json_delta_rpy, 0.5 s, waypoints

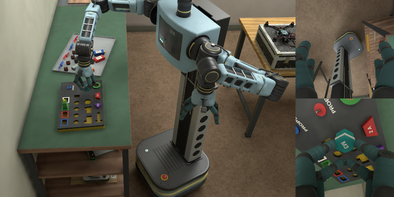R 493 -174 944, 12 9 -99, -64 77 0, 26, tips 19 -21 131, 19 22 131, -19 8 127, -19 -8 127. L 235 422 1173, 0 0 -100, 80 -60 0, 112, tips 19 66 131, 19 -66 131, -19 -66 131, -19 66 131. Base. Camera 821 1028 2046, -36 -62 -70, -88 48 3

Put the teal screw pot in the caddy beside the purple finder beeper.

{"right": {"position": {"x": 21.9, "y": 51.9, "z": -26.1}, "rotation": {"roll": 0.6, "pitch": -0.2, "yaw": -0.7}, "grip": 0.11, "thumb": {"thumb_x": 0.0, "thumb_y": 10.3, "thumb_z": -2.9}, "index": {"index_x": 0.0, "index_y": -16.1, "index_z": -5.1}, "middle": {"middle_x": 0.0, "middle_y": -0.5, "middle_z": -0.1}, "ring": {"ring_x": 0.0, "ring_y": 0.5, "ring_z": -0.1}}, "left": {"position": {"x": -0.3, "y": 0.5, "z": -0.2}}}
